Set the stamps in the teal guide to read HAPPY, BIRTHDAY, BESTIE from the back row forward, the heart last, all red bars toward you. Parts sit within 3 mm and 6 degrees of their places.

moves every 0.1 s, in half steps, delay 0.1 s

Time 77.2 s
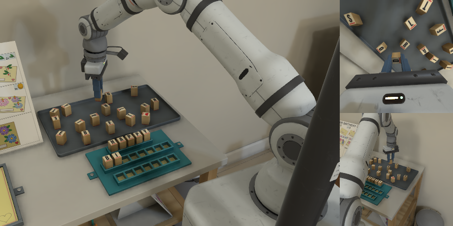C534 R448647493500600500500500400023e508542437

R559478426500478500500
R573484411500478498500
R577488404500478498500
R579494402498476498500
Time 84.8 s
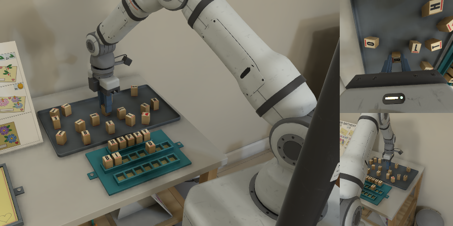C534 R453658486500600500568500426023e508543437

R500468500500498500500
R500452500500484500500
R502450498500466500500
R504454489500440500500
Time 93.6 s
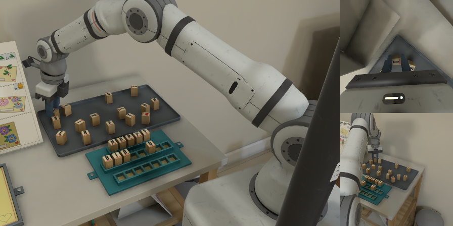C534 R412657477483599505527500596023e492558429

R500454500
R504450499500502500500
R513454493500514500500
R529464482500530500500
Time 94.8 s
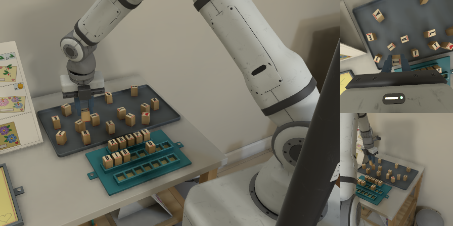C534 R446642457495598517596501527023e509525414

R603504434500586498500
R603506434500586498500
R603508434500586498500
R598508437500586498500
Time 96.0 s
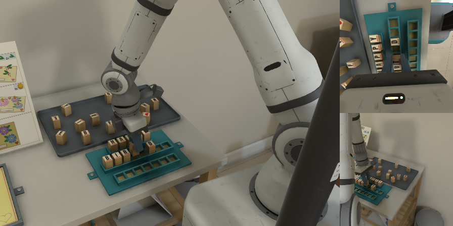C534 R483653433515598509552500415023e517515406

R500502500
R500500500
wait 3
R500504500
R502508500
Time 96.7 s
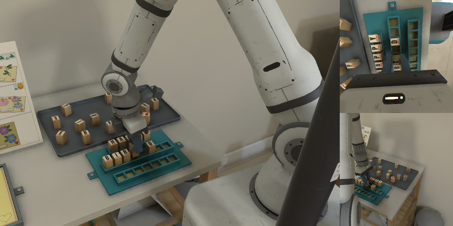C534 R483653433515598509552500415023e517515406

R502510500
R502510500
R500512500
R502512502
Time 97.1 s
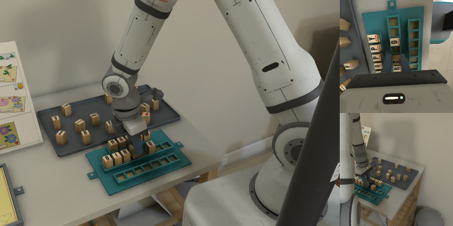C534 R483655433514599509552500415023e516516407

R502512502
R502510502500500500511
hold
R502504502
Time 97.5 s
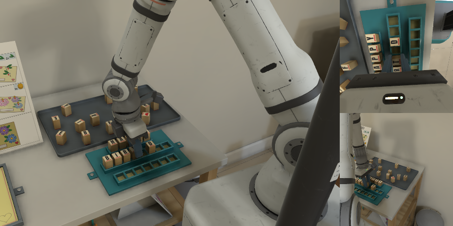C534 R483657433514599509552500415024e514518408

hold
hold
hold
R500480500
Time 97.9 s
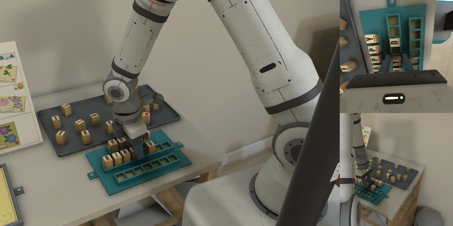C534 R483657433514599509552500415034e514518408

R500464502
R501458514500498502500
R502468532498494502500
R501476569495486505500
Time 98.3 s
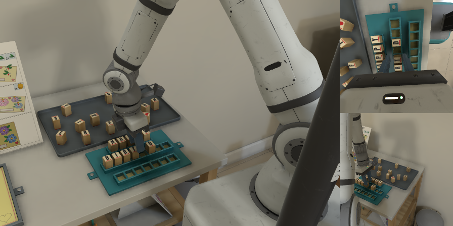C534 R483650436513599509554500416034e519514407

R503482603493478507500
R506488629492476510500
R506494637492476510500
R506502641494476509500
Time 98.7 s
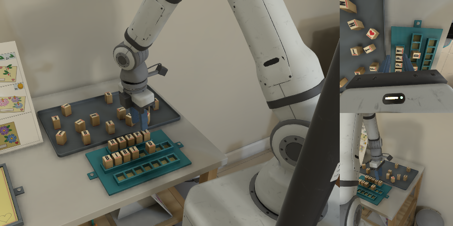C534 R484647460506600505566499425034e524516419

R508508639494474509500
R507514625494478509500
R505516601495484507500
R502516565498490502500
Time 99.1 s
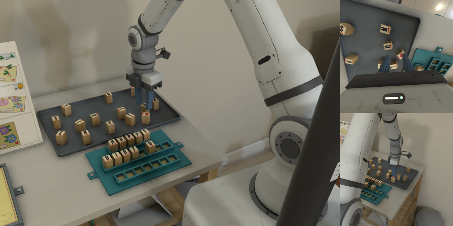C534 R485650485500600500577500436034e526525434

R500512533500496500500
R500506510
R500502502
hold
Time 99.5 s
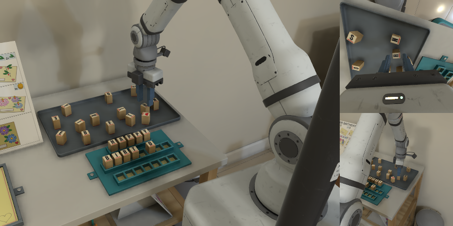C534 R485652489500600500578500437034e526527437

hold
hold
R502508500
R502518500
R502528500
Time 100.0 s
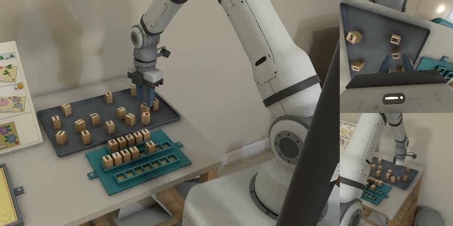C534 R486653489500600500578500437034e525528438

R500530500
R500522500
R500512500
hold
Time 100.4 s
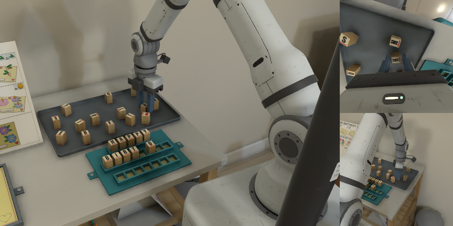C534 R486658490500600500578500437034e524530439

hold
R500500500500502500480
hold
hold
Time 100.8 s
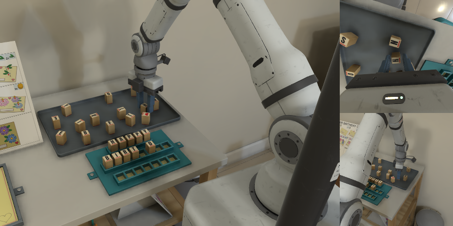C534 R486658489500600500577500436030e524531440

hold
hold
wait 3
R500484500
R500468500
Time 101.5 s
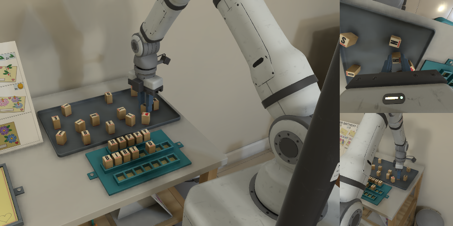C534 R486658489500600500577500436023e524531440

R500452500500502500500
R501446496500506500500
R501450482500510500500
R500458459500514500500
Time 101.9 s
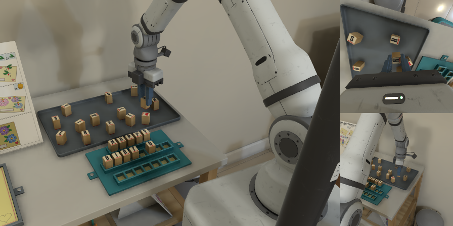C534 R486648489500600500575500434023e527525435

R500470423500516500500
R502478390500516500500
R503486367500516500500
R504494359500516500500
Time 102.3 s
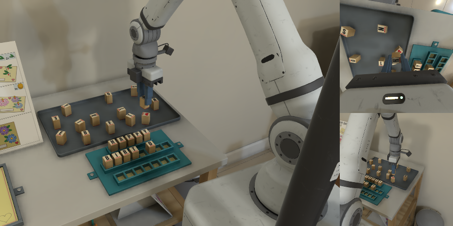C534 R486643472500600501568501426023e529515422

R503504357498518500500
R503508363498518500500
R503514385498516500500
R502520416498514500500
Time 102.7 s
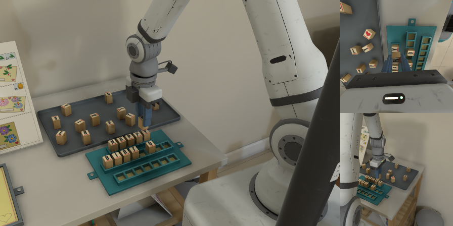C534 R487643447500600501559501420023e530510412

R499528453498512500500
R499534482500508500500
R500532498
R500526500
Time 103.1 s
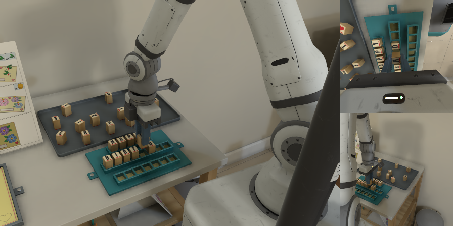C534 R487650435500600500552500415023e526511409

R500514500
R500506500
R500502500
hold
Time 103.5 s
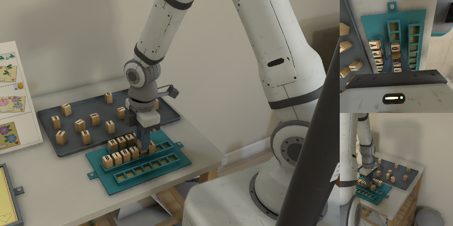C534 R487652435500600500552501415023e524512410

hold
hold
R500502500
R502506500500502500500
R502510502
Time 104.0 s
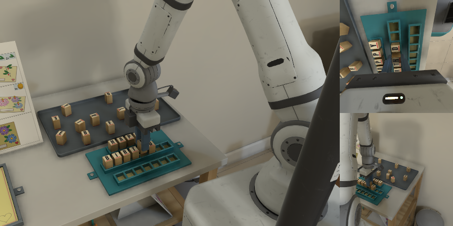C534 R487653435500600500552501415023e524512410

R500512502
R500512500
R500510500
R500510500
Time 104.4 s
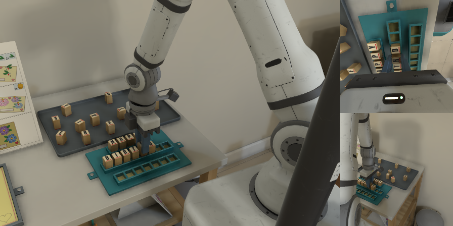C534 R487655435500600500552501414023e522514411

R500512500
R500510500500500500511
hold
R500500500
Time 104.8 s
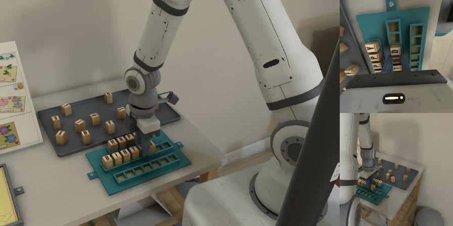C534 R487657435500600500552501414024e521515412

hold
hold
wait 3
R500482500
R500464500500498500500
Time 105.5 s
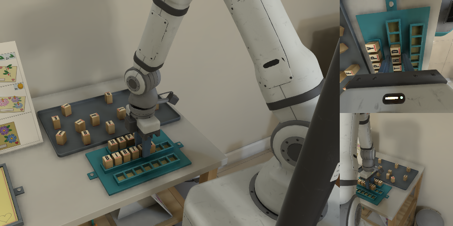C534 R487657435500600500552501414034e522514412

R493460507500484500500
R481468518500466498500
R458478538500442498500
R441484554498422500500
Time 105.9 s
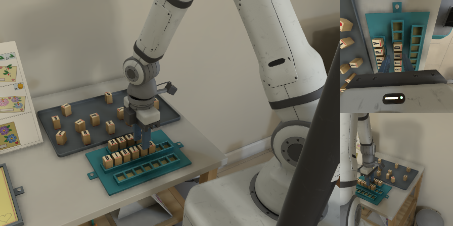C534 R484650438500600500565500424034e524512410

R429490566498412500500
R424492571500408500500
R420496574500406500500
R420500574500406502500
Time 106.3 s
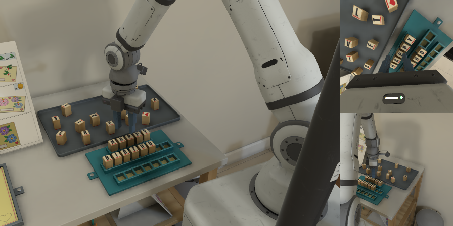C534 R470648451500600500597500476034e518519417

R420506574500408502500
R422508572500410502500
R431512564500424500500
R443516554500440500500
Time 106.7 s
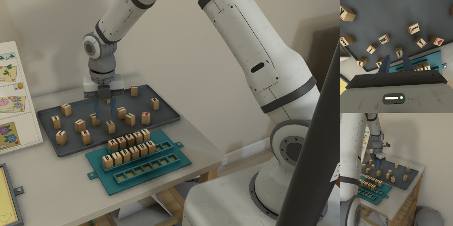C534 R455648464500600500595500532034e511528423

R464514533500466502500
R481510518500486502500
R495504505
hold
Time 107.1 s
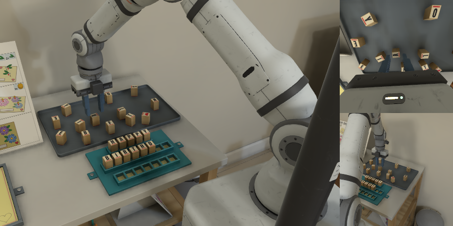C534 R447651472500600500582500557034e506536428

hold
hold
R500500500
R500502500
R500510500
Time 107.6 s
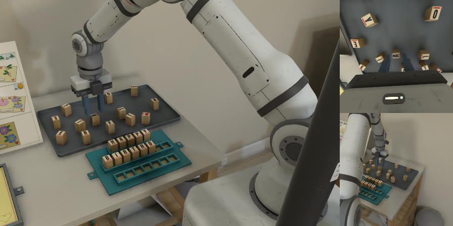C534 R447652472500600500582500557034e506536428

R500518498
R500526498
R498526500
R500520500
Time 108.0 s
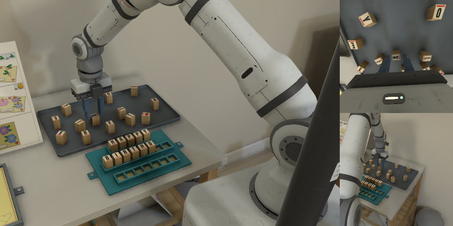C534 R447655472500600500582500557034e505538428

R500512500
hold
hold
R500500500500500500480
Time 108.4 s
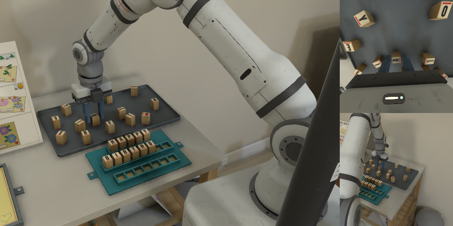C534 R447658472500600500582500557034e504540429

hold
hold
hold
hold
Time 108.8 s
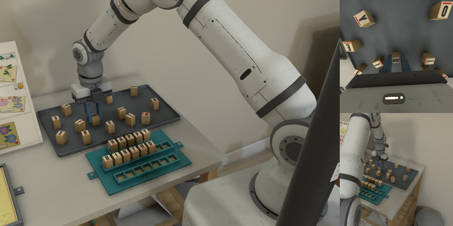C534 R447658472500600500582500557023e504540429

hold
R500484500
R500468500500502500500
R500454500500512500500
R504450497500526500500
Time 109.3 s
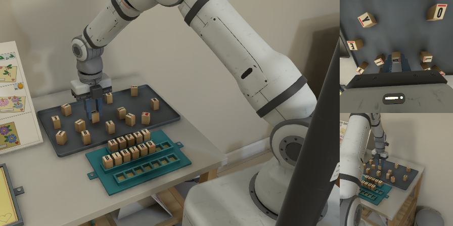C534 R447654472500600500583500556023e505538428

R513452492500544500500
R531460482500558500500
R559472466500566498500
R582480452500568498500
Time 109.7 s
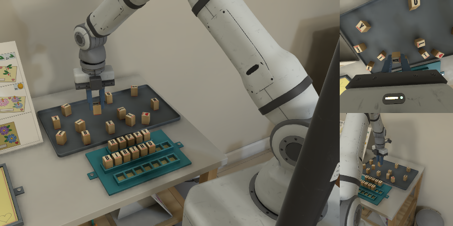C534 R453645468500600500598500520023e511528424

R599486441500568500500
R606490437500568500500
R608496437500570498500
R606500437500570498500
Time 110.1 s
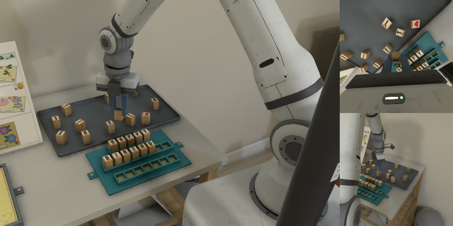C534 R471643458499600500598501478023e520518419

R604506436500568498500
R600510438500568498500
R584514449500566498500
R562518464500564498500
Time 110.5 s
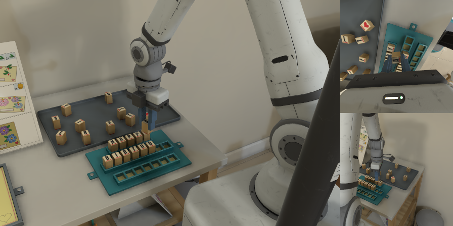C534 R494645444500600500572500431023e533509411

R535526481500548498500
R515532493500532500500
R504532497
R500526500
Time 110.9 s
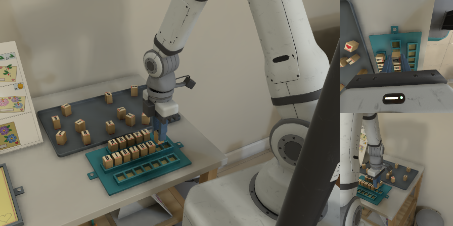C534 R498650442500600500552500415023e532509412

R498514500500500500500
R498508500
hold
hold
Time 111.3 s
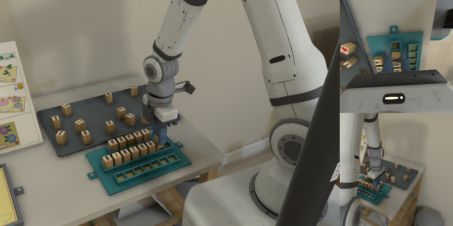C534 R498653442500600500552500415023e530511414

hold
R500500500
R500506500
R500510500500502500500
R500512502
R500512500
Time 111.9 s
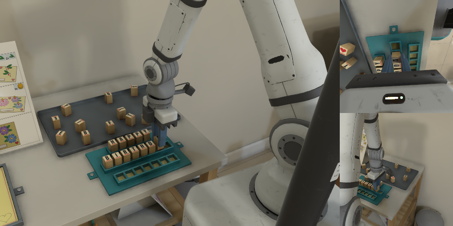C534 R498655442500600500551500414023e529512415

R500512500
R502512500
R500510500
R502508500500500500511
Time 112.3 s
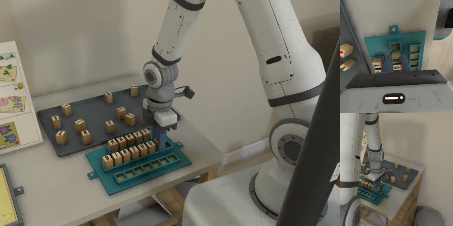C534 R498657442500600500551500414023e527514417

hold
hold
hold
R500500500
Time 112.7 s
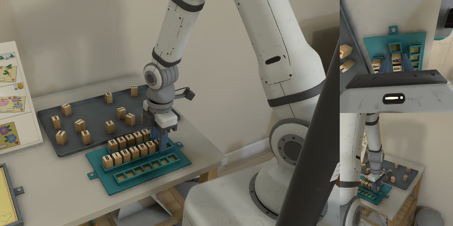C534 R498658442500600500551500414034e527514417

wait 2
R500480500
R498462500500498500500
R487458507500484500500
R468468516500466500500
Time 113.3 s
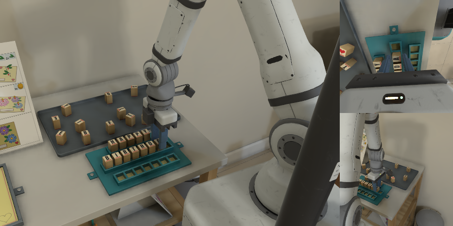C534 R498653442500600500553500415034e530511414

R436478537500442500500
R408484552500424500500
R386488562500412500500
R377492568498410500500
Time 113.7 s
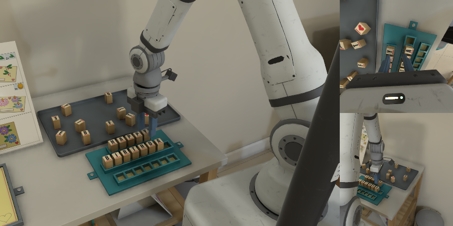C534 R486649448500600500579500439034e527513415

R373494571498410502500
R375498570500410502500
R375500569500408502500
R373504569500408502500
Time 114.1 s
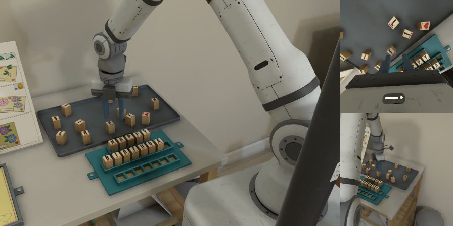C534 R458647464500600500600500506034e511528423

R371508571500410502500
R375510570500412502500
R390514562500424502500
R410516550500442502500
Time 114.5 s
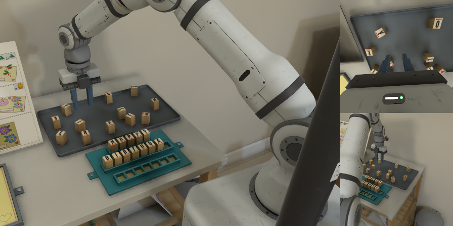C534 R432649478501600500577500564034e498550431

R443512531500468502500
R470508516500486502500
R489504506
hold
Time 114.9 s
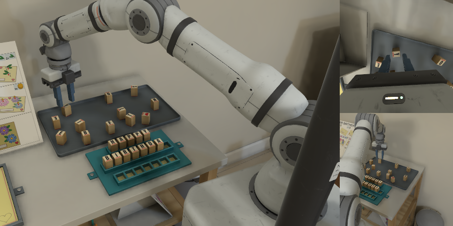C534 R422651483500600499562500579034e493561433

hold
hold
hold
hold
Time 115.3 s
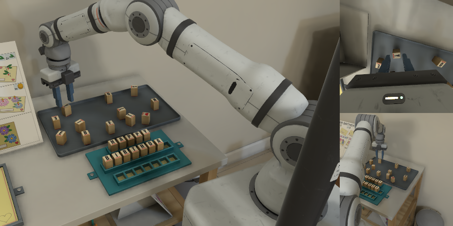C534 R421651484500600500562500578034e493561433

R502508502
R502518502
R502528500500502500500
R500528500
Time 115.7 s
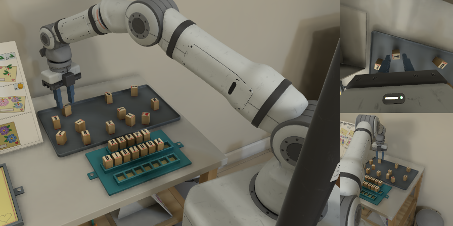C534 R422654484500600500563500578034e493563434

R500520500
R500512500
hold
hold
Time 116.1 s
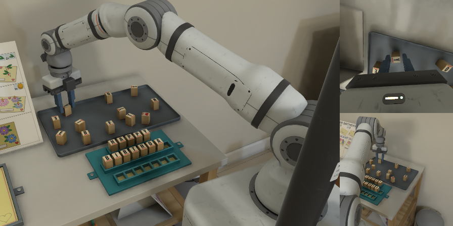C534 R422658484500600500563500578034e492564434

R500500500500500500480
hold
hold
hold
hold
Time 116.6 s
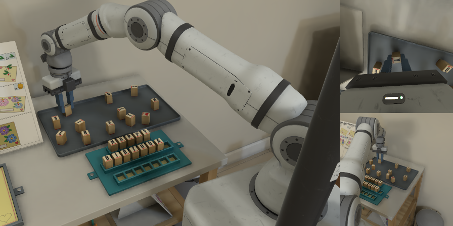C534 R422658484500600500563500578023e492565434

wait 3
R500484500
R500468500500498500500
R500454500500492500500
R504450497500486500500
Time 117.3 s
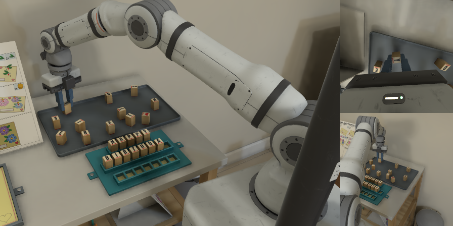C534 R422654484500600500562500578023e493562434

R515454491500476500500
R535462483500466500500
R565472469500462500500
R591480456500460500500
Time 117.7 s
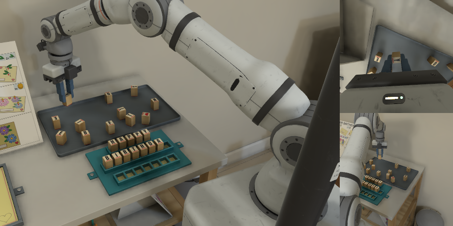C534 R426645482500600500546500589023e498549431

R612486446500460500500
R619488443500460498500
R621492442500462498500
R621494442500462498500
